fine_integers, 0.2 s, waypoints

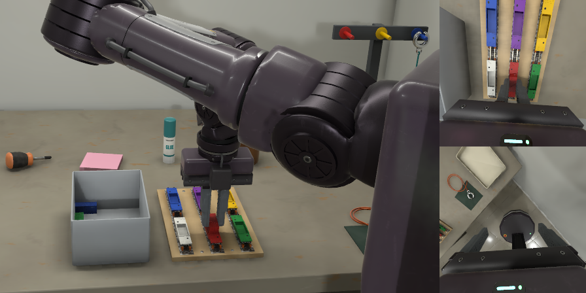R 443 30 264, 0 0 -100, 0 -100 0, 110. L 347 497 43, 4 4 -100, 63 -77 0, 14. Camera -546 25 588, 82 43 -38, 48 -87 6
44271,2970,26418,31389,-6,-30,11000,34708,49713,4259,-29374,-10517,-853,1406

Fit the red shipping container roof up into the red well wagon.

44253,2955,26417,31400,-6,-14,11000,34599,49584,4058,-29438,-10542,-735,900
